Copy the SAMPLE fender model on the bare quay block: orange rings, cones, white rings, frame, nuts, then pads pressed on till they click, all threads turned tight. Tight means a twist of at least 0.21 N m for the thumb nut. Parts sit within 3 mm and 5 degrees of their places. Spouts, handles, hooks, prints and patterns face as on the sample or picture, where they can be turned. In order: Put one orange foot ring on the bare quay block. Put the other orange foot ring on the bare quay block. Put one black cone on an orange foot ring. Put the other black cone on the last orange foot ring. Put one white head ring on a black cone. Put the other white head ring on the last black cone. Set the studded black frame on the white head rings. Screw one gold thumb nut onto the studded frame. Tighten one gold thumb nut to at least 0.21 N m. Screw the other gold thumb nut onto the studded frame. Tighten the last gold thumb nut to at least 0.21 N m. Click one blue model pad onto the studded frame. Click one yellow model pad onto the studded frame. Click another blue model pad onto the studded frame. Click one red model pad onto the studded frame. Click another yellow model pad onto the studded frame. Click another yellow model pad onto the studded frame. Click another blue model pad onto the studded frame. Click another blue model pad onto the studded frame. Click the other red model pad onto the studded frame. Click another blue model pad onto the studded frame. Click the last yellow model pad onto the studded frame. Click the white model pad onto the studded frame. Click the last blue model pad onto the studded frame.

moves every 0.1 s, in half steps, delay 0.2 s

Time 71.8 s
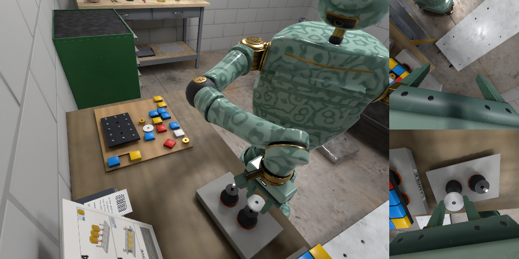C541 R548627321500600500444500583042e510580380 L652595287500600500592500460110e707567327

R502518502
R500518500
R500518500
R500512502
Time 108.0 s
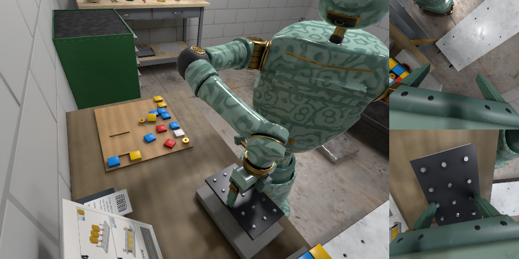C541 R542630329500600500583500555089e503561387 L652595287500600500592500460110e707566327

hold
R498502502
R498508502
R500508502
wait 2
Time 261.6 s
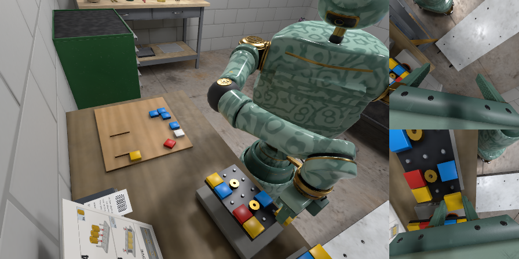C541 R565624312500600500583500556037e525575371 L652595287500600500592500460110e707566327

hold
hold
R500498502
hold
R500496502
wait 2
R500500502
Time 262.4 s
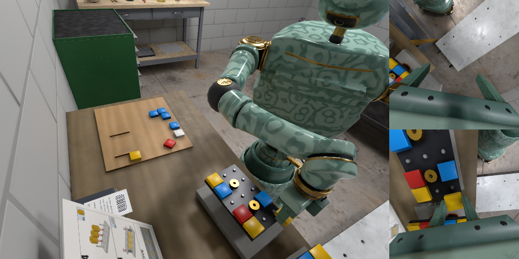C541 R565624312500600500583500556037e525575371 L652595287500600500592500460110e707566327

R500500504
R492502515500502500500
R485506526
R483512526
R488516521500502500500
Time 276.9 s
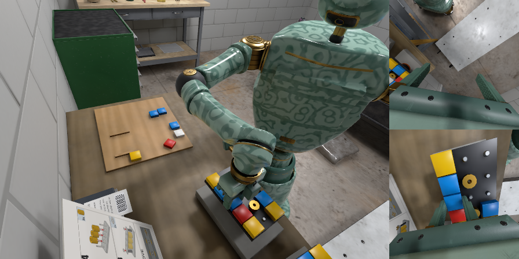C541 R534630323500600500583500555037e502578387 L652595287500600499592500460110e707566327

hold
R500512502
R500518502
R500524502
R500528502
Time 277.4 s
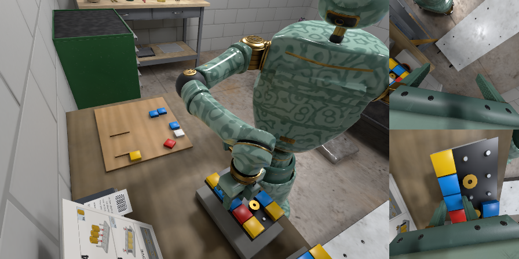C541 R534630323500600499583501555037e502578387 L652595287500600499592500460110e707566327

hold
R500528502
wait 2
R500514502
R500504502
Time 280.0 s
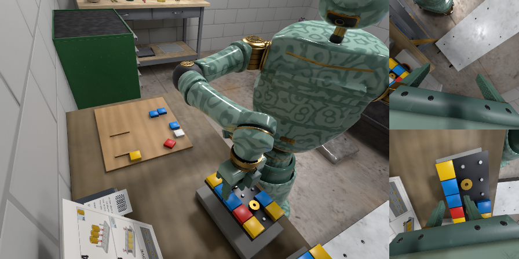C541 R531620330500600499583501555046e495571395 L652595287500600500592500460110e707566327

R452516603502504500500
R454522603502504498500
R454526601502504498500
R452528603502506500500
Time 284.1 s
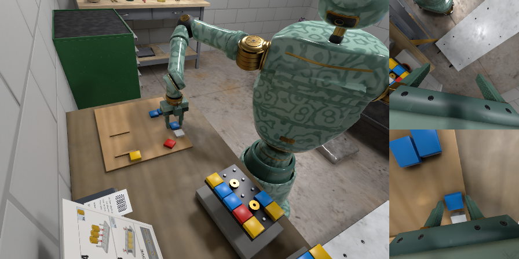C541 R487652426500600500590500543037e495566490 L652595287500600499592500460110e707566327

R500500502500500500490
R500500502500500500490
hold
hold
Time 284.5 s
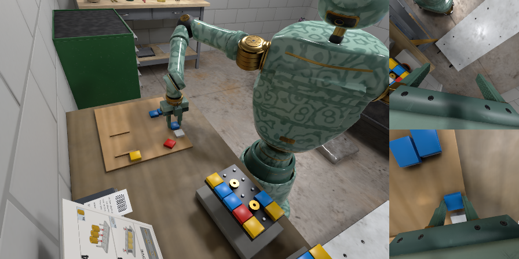C541 R487652426500600500590500543037e495566490 L652595287500600499592500460110e707566327

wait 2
R500484500
R502466496
R510448485e505498509
R520440468e494504495
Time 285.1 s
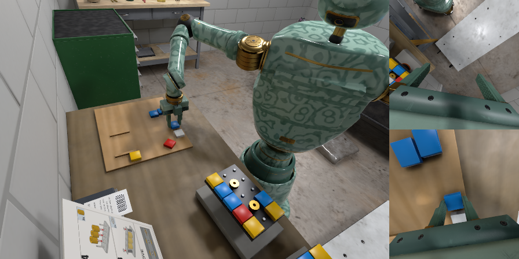C541 R487647426500600500590500543037e496565491 L652595287500600499592500460110e707566327

R535446444
R547456423500498500500
R552464411500496500500
R555470408500496498500
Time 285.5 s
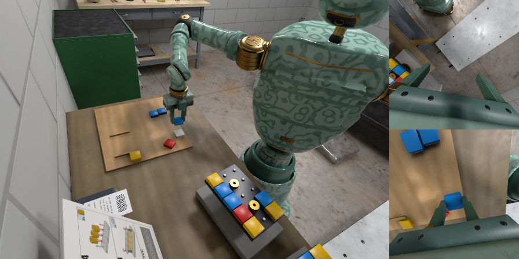C541 R495637412499600500590501544037e491567485 L652595287500600499592500460110e707566327

R557472408500496498500
R555474410
R555474410498496500500
R557472410
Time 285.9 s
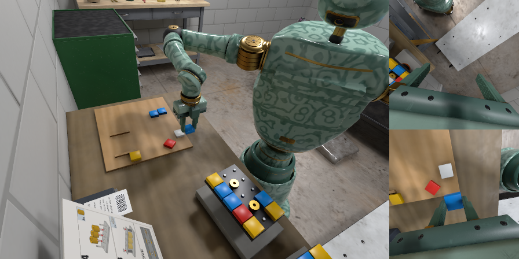C541 R507631392500600500589500546037e481573462 L652595287500600499592500460110e707566327

R557472410500496500500e492508374
R555474408500496500500
R555474408
R557472410498496500500
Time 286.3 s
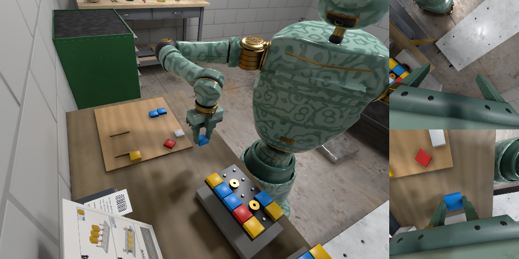C541 R517626375500600501587500549037e479576435 L652595287500600499592500460110e707567327

R554472412
R554472412498496500500
R555474410
R555476410498496500500
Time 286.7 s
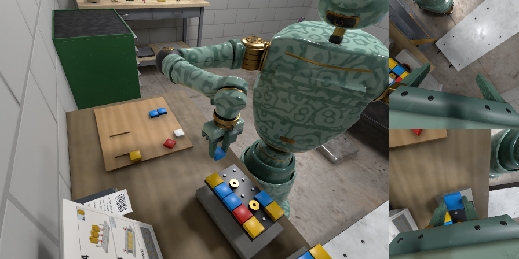C541 R529620355500600500586500551037e485573411 L652595287500600499592500460110e707566327

R555476408498496500500
R555478408498496500500
R557482408
R557486408498496500500
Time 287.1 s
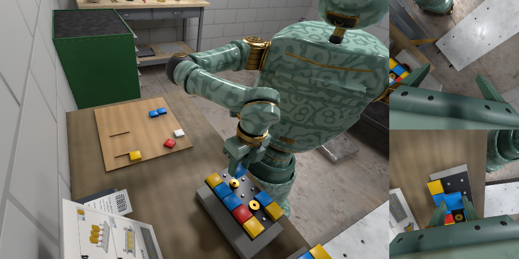C541 R540615335500600501585500553037e498569391 L652595287500600499592500460110e707566327

R555496408e585508429
R552508411498496500500
R545528425
R533540443
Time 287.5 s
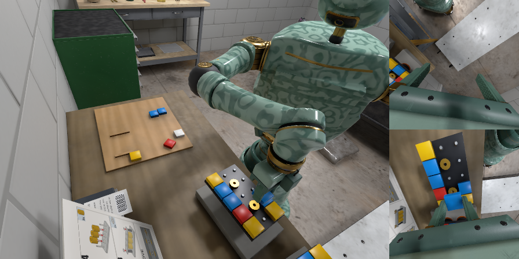C541 R552614315500600501584499555037e516569376 L652595287500600499592500460110e707567327

R516542468
R503534488
R498520498
hold
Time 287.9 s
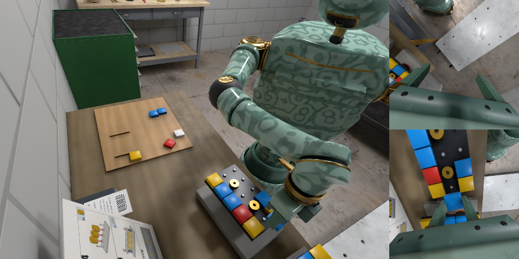C541 R557623307500600500583500555037e526574371 L652595287500600499592500460110e707567327

hold
hold
R498500502
hold
hold
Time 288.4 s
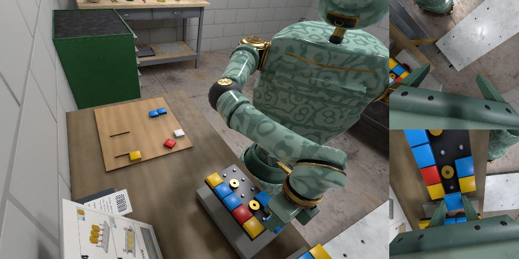C541 R557623307500600500583500555037e525575371 L652595287500600500592500460110e707567327

hold
hold
hold
R502498504
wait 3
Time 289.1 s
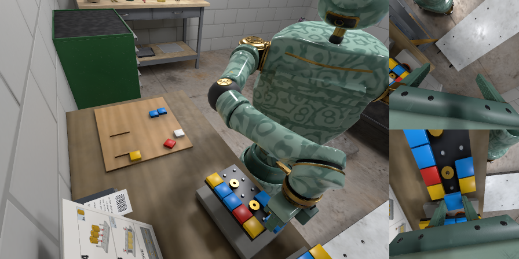C541 R557623307500600500583500555037e525575371 L652595287500600500592500460110e707567327

R493502509
R488504519
R483506524
R483510524
R490514515
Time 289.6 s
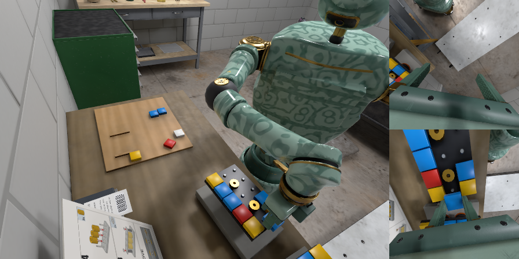C541 R555624310500600500583500555037e521576373 L652595287500600500592500460110e707567327

R497514506
R500512502
R500510502
R500506502
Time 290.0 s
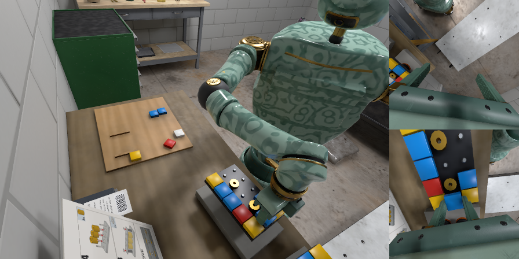C541 R553627312500600500583500555037e519578375 L652595287500600500592500460110e707567327

hold
hold
R500500500500500500510
R500500500500500500505
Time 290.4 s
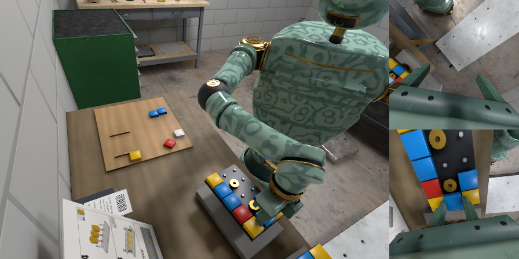C541 R553628312500600500583500555037e518578375 L652595287500600500592500460110e707567327

hold
hold
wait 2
R500492500
R500486500
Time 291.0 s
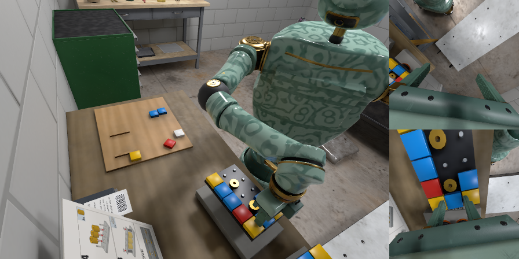C541 R553628312500600500583500555042e519578375 L652595287500600500592500460110e707567327

hold
hold
hold
R500498502500500498471
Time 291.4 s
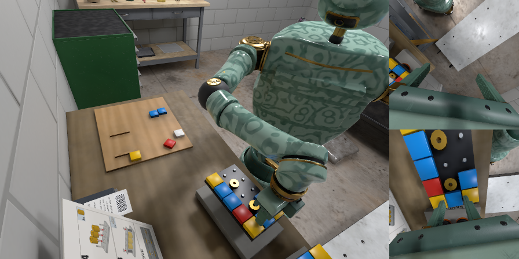C541 R553627312500600500583500555042e519577374 L652595287500600500592500460110e707567327

hold
hold
hold
R500504500
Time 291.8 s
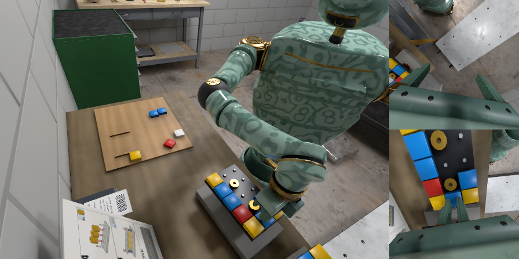C541 R553626312500600500583499555013e518577375 L652595287500600500592500460110e707567327

R500510500
R502512502
hold
hold
hold
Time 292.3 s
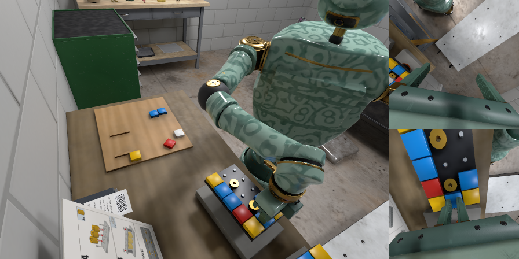C541 R553628312500600500583500555014e518578375 L652595287500600499592500460110e707567327

R500510500500500500500
R500518500
R500524502
R500528502
R500528502
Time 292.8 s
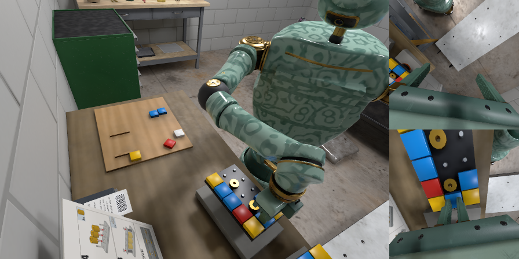C541 R553628312500600499583500556014e519579375 L652595287500600499592500460110e707567327

hold
hold
R500514502
R498498504
R490476515500502500500
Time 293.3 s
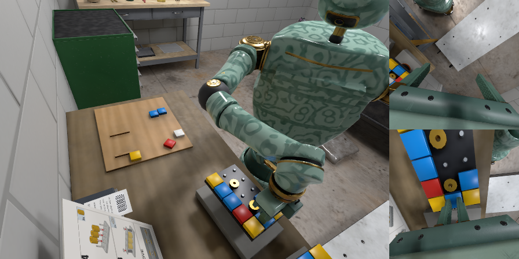C541 R553628312500600500583500556014e519579375 L652595287500600500592500460110e707567327

R479454530500504500500
R460458554500512500500
R442478572500520500537
R432494581500526500500
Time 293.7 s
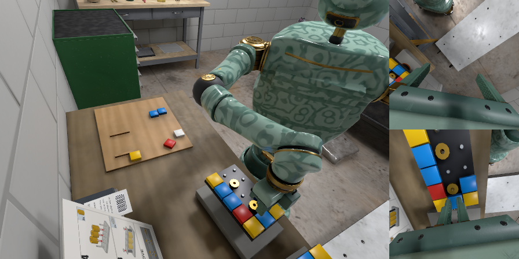C541 R549622318500600500585501552013e511574379 L652595287500600499592500460110e707566327

R432500583502528498500
R434504583502530498500
R432506583502532500500e438502584
R432506583502532500500
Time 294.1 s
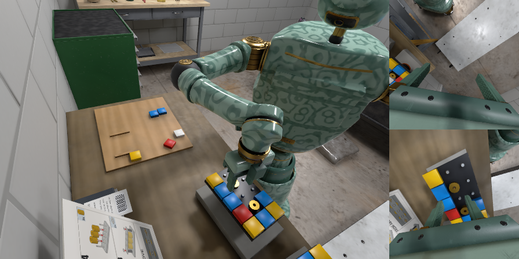C541 R533622338500600499595500531050e495572395 L652595287500600500592500460110e707567327

R432506585502530500500
R432506585502530500500
R432506583502530500500
R432506583502530500500
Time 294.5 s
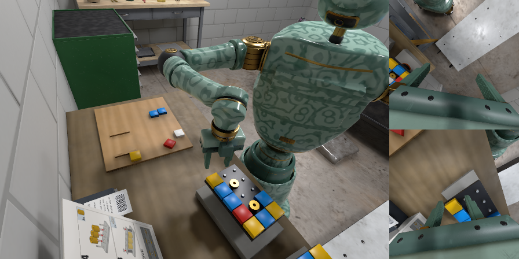C541 R519623355500600499600500509050e484572415 L652595287500600500592500460110e707566327

R432508583502532500500
R434512583502532500500
R434514583500530500500
R434518581500530500500
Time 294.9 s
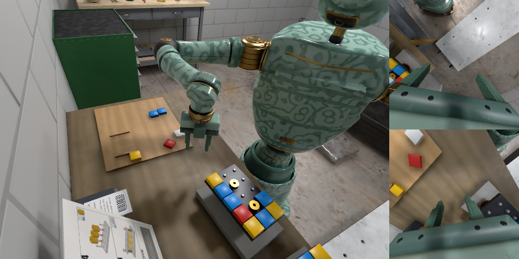C541 R504625373500600500599500486050e479572437 L652595287500600500592500460110e707566327

R434522581502530500500
R437532577502530500500
R442540572500528500500
R453548557500520500500
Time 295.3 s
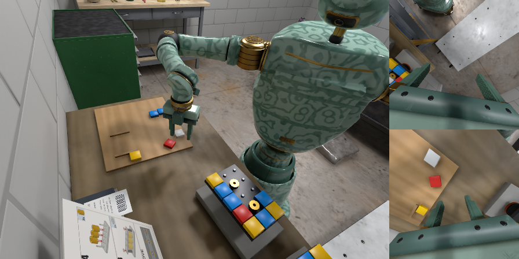C541 R492630388500600500594500467050e480572459 L652595287500600500592500460110e707566327

R467552541500512500500
R483544522
R493532507
R500518502
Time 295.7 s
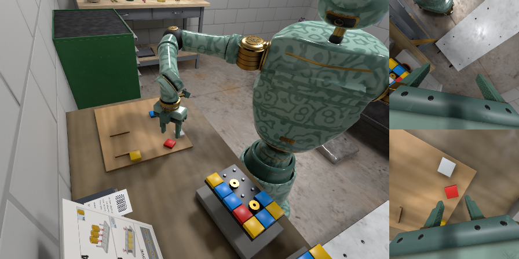C541 R485641397500600500591500457050e483572468 L652595287500600500592500460110e707566327

hold
hold
R500498500
hold
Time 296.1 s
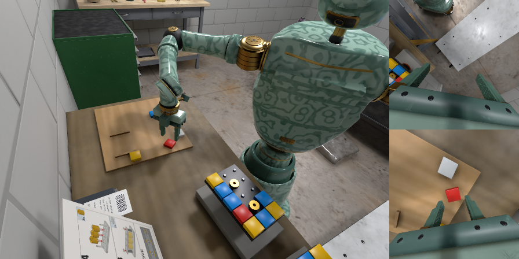C541 R485642397500600500591500458050e483573468 L652595287500600499592500460110e707566327

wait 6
R500512500
R500526502
R500536504
R500536502
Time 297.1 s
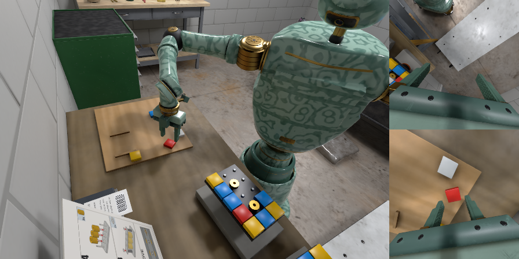C541 R485645397500600500591500458050e483573467 L652595287500600499592500460110e707566327

R500532502
R500526502
R500514502
hold
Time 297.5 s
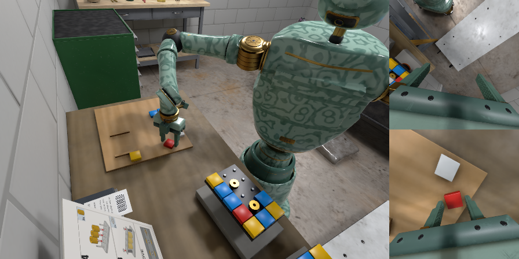C541 R485652398500600500591500458050e482574466 L652595287500600500592500460110e707566327

hold
R502498500500500500460
R502498500500500500460
R500500500500500500460
R500500500500500500490
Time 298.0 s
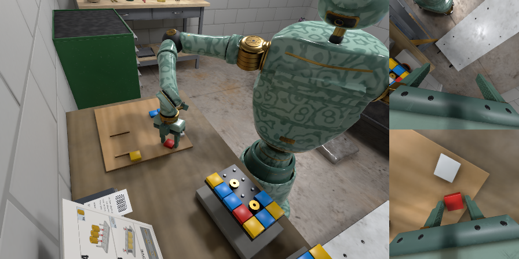C541 R485653398500600500591500458037e482574466 L652595287500600499592500460110e707566327

R500500500500500500490
R500500500500500500490
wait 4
R500484500
R502466498
R511446489500502500500
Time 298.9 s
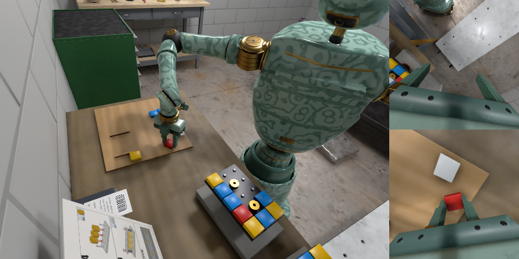C541 R485652398500600500591500458037e482574466 L652595287500600500592500460110e707567327

R525436477500504500500
R543438455500510500500
R561446439502518500500
R570454429502522500500e484504412
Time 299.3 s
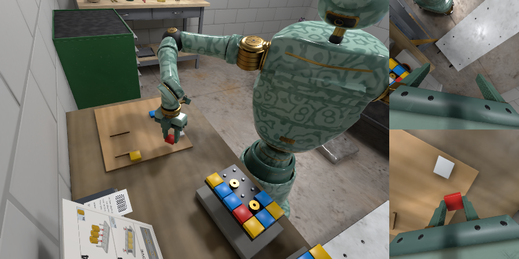C541 R490639392500600499589500454037e481573463 L652595287500600499592500460110e707566327

R571460426500522500500e489498404
R573464426500522500500e493492401
R573464426500522500500
R573464424498522500500
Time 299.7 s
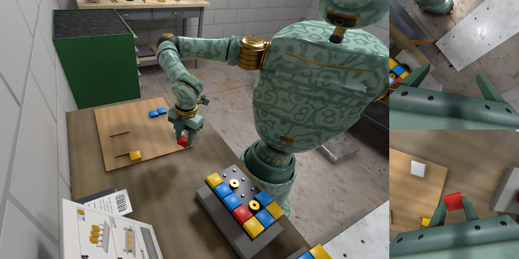C541 R505631376500600500580501440037e479573443 L652595287500600499592500460110e707566327

R573464424498522498500
R573466428500522498500
R573466428500522500500
R575470424498522500500
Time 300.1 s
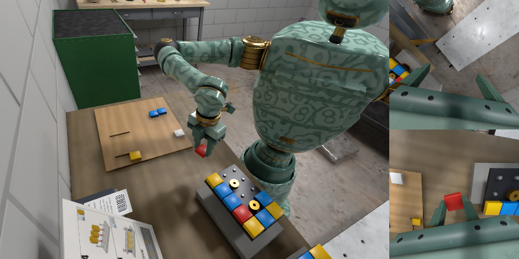C541 R520623360500600501569501428037e482569420 L652595287500600499592500460110e707566327

R575478424498522500500
R566492433498518500500
R554508446498512500500
R532522465
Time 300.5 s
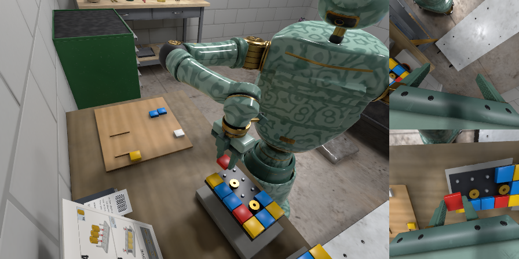C541 R534619345500600501558501419037e492564400 L652595287500600499592500460110e707566327

R514528485
R502518496
R500506500
hold
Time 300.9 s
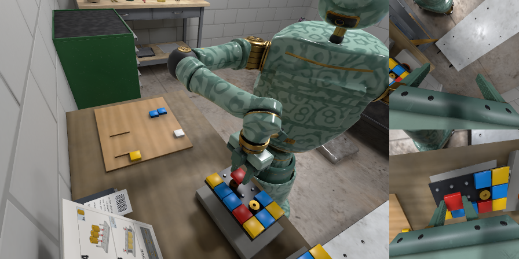C541 R540623339500600500555500417037e495566395 L652595287500600500592500460110e707566327

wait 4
R500498504
hold
hold
hold
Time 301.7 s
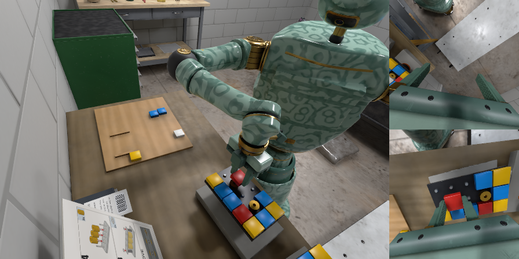C541 R540624339500600500556500417037e495566395 L652595287500600500592500460110e707566327

R513502510
R524506519
R526512519
R521518514
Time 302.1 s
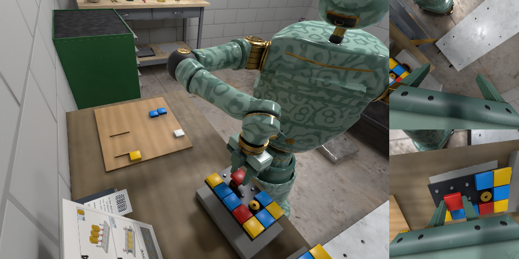C541 R541624340500600500556500417037e495566395 L652595287500600500592500460110e707566327

R511520509
R504518504e500520498
R500518502
R500518500
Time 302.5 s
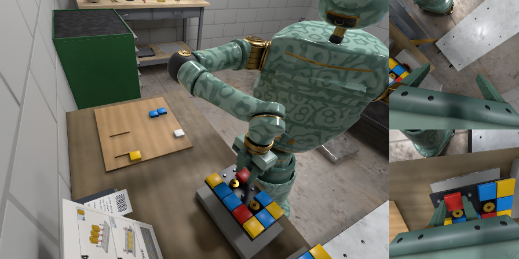C541 R545628343500600500556500417037e495569394 L652595287500600500592500460110e707566327

hold
hold
hold
R500510502
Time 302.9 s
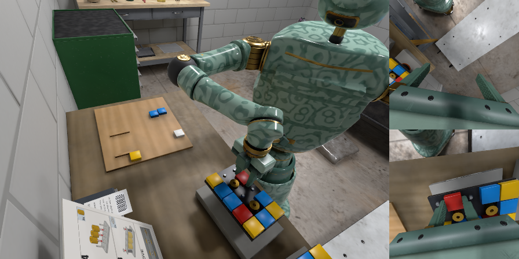C541 R545630343500600500556500417037e495571394 L652595287500600499592500460110e707566327

R500516502
R500522502
R500526500
hold
R500526500
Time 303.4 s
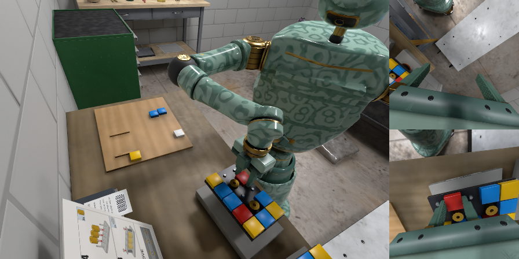C541 R545630343500600499556499417037e495571394 L652595287500600499592500460110e707567327

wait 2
R500514500
R500502502
R500498502
R500496500
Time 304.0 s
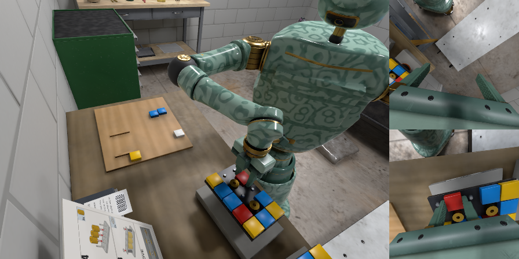C541 R545630343500600499555500417037e495571394 L652595287500600500592500460110e707567327

hold
hold
hold
R500498500502500500510
R500498500502500500508
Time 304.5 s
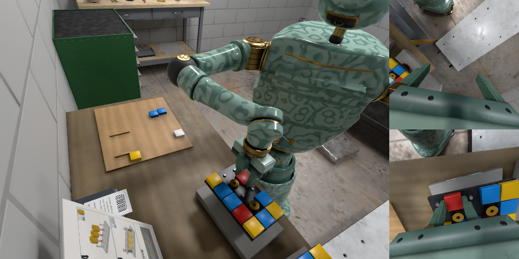C541 R545630343500600499555499417037e495571394 L652595287500600499592500460110e707566327

hold
R500500502
hold
hold
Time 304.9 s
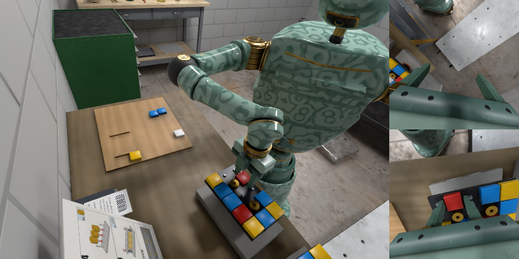C541 R545630343500600500555500417045e495570394 L652595287500600500592500460110e707566327

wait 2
R500484500
R498468504
R488454519
R472448535500502500500
R453462559
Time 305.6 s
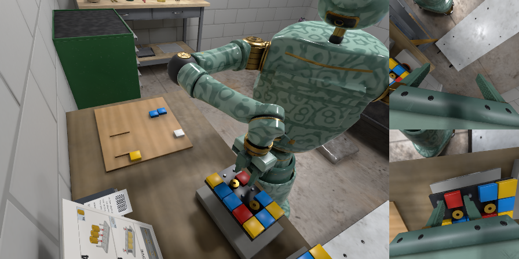C541 R544624344500600500555500417045e494566396 L652595287500600500592500460110e707566327

R437484577500502500504
R430502585500504500500
R430512585
R430518585502504500500
